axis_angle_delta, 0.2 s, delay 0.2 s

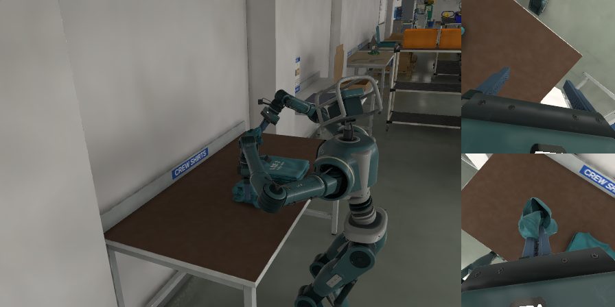R 491 -137 1192, 48 29 -83, 69 -71 16, 4. L 368 293 1083, 0 0 -100, -34 94 0, 110. Base. Camera -243 1630 1829, 43 -83 -37, -90 -44 -5

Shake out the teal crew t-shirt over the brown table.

right position: -0.7 3.5 8.0; rotation: 0.66 -0.67 -0.34 14.0; gripper: 0.6
left position: 0.0 0.0 0.0
